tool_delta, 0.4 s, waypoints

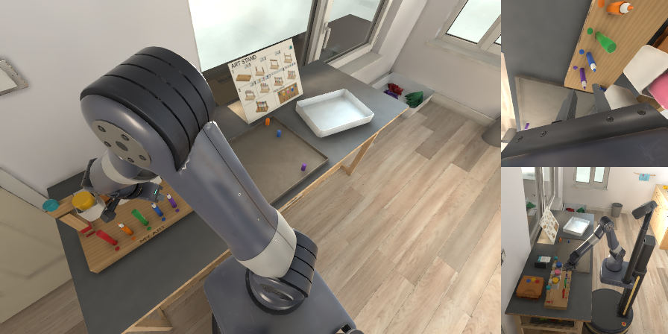R -297 597 332, 6 95 32, -98 0 21, 32. Base. Camera 784, 0 80 60, 100 0 0

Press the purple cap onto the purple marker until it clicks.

R423380531515515549500 B500500500
